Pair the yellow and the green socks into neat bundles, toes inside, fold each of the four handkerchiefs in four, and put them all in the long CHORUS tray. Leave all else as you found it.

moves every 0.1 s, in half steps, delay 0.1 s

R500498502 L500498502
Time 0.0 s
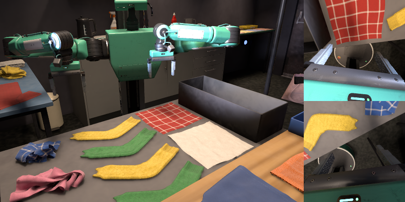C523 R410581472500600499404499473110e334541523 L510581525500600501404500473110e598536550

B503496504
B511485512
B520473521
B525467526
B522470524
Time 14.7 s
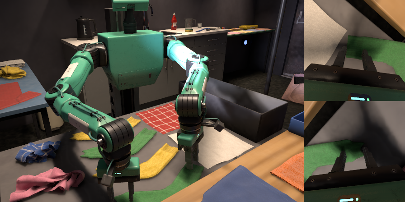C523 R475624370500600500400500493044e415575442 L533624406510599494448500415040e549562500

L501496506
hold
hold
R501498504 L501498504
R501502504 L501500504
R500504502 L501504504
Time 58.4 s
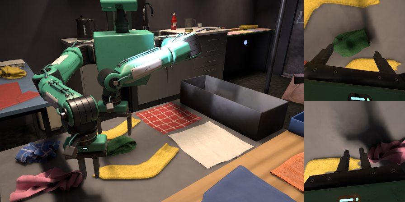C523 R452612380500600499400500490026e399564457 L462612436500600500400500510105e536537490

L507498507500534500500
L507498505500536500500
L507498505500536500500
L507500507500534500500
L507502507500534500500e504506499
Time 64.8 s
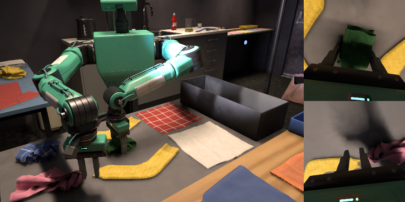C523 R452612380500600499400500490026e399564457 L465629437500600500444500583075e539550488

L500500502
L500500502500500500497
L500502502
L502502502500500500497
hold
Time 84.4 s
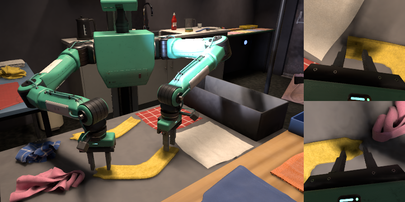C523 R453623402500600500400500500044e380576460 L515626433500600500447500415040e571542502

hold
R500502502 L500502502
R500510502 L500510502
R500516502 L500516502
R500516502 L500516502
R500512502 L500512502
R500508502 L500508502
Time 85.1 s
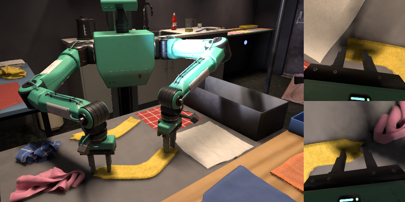C523 R453627402500600500400500500044e380577460 L515629433500600500447500415040e571544502

R498506502 L500506502
L500506502
hold
hold
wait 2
R500506502500500502490 L500506502500500500490
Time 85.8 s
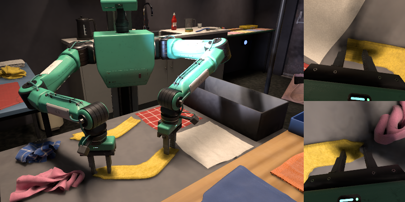C523 R453627402501600500400501500044e380578461 L515629433500600500447500415040e571545501

R500506502500500502490 L500506502500500500490
R498506502500500502490 L498504502500500500490
R496506503500500500490 L498504502500500500490
R496506503500500500490 L500504502500500500490
R496506503500500502490 L500504502500500502490
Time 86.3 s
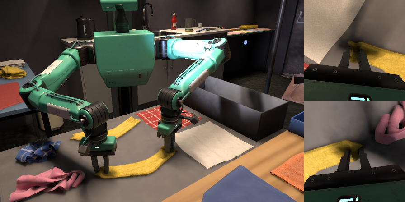C523 R454627402501600499400501500024e380578461 L515629433500600500447500415021e571545501

R496506503500502502490 L500506502500500502491
R496506503500502502493 L500504502500500500494
R496506501500500502495 L500504502500500500495
hold
L500506502
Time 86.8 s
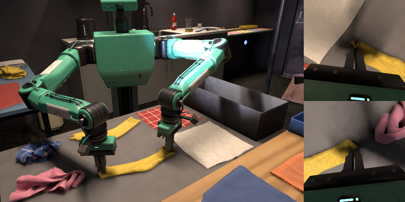C523 R453627402501600499400501500004e380578461 L515629433500600500447500415005e571545501

hold
L501506504502500498490
hold
hold
hold
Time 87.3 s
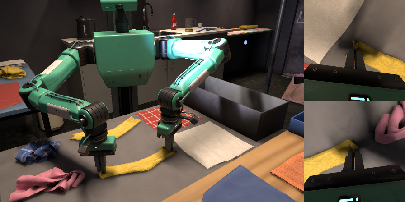C523 R453627402501600499400501500004e380578461 L515629433500600500447500415003e571545501

L500504502
hold
L500506502
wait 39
R498492502 L498492502
R501478504 L496478503
R503460508 L492460503
R502446512500500502500 L489446506
R500440514 L488442510
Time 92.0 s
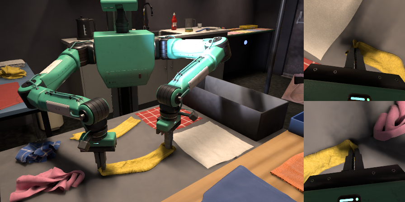C523 R454622403500600500400500500004e380576460 L514624433500600501447501415003e571543502

R500444514 L484444513e497470505
R494450521 L479450520500498502500
R487456529 L474456527
R480464536 L472464535500500500500
R477468541502498500500 L469470540
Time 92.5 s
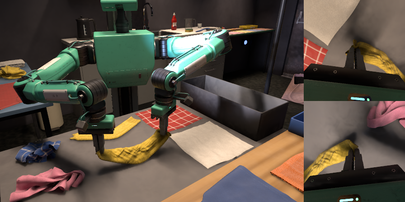C523 R452609408499600500400499500004e377571460 L508611437500600500448500415003e571536503

R473472543e465488506 L467474542
R473478545e463492509 L467478544
R472482546 L467482544
R472486548 L468486546e496484503
R470490546e460490513 L466492547e494486501
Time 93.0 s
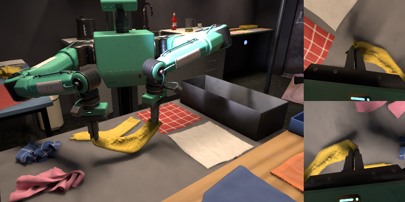C523 R445603419500600500400500499004e367569462 L500606448500600500447500415003e572531505

R470494548e458478514 L466496549e494490499
R470496548e458484514 L468498548e496494499
R472500548e462496515 L468500548e493494497
R472502546 L468502548
R470500546 L466502549
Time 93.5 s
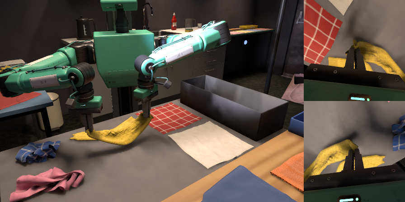C523 R438603431500600500400500499004e355566467 L492605460500600500447500415003e570527505

R468500548 L466502549
R470500548 L468502548
R470500548 L468502548
R470502548 L468504548e483492493
R470508548 L468508548
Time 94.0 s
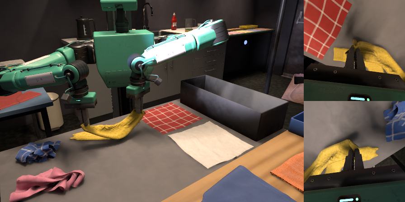C523 R430603443500600500400500499004e345567472 L483606473500600500447500415003e567526504

R470512546 L470512548
R471518544 L471520544
R475526541 L474528539
R478536536 L478536536
R479542532 L481542532
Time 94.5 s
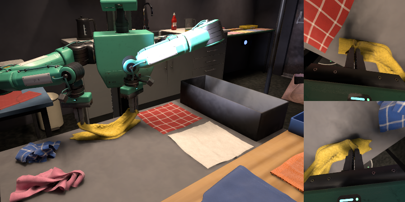C523 R422609454500600500400500499004e336569479 L475611484500600500447500415003e562525501

R483546529 L483548527
R486546525 L486548523e477520484
R489544520 L489544520
R491538516e490508512 L491540518
R494530513500498500500 L494532511
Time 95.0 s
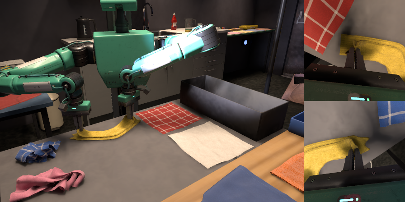C523 R418622460500600500400500499004e329574486 L471625490500600501447500415003e556531496

R497520509 L497522507
hold
R500502502
hold
R500498502
R500496502500500500540 L502498502498500500540
